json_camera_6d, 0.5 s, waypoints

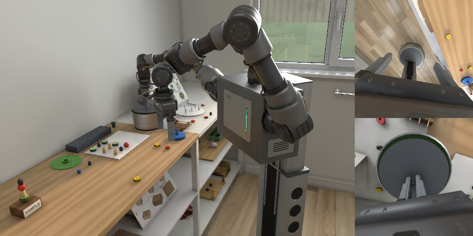R -189 -75 1998, 4 94 34, 7 34 -94, 12. L -42 48 1156, 4 94 34, -35 -31 88, 110. Base. Camera 743, -4 -94 -34
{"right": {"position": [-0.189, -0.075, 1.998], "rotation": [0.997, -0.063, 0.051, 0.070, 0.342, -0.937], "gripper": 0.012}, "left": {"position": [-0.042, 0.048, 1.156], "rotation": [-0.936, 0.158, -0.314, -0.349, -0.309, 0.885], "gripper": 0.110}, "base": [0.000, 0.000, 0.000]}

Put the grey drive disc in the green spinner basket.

{"right": {"position": [-0.189, -0.062, 2.003], "rotation": [0.996, -0.065, 0.056, 0.075, 0.341, -0.937], "gripper": 0.000}, "left": {"position": [-0.042, 0.048, 1.156], "rotation": [-0.936, 0.158, -0.314, -0.349, -0.310, 0.885], "gripper": 0.110}, "base": [0.000, 0.000, 0.000]}
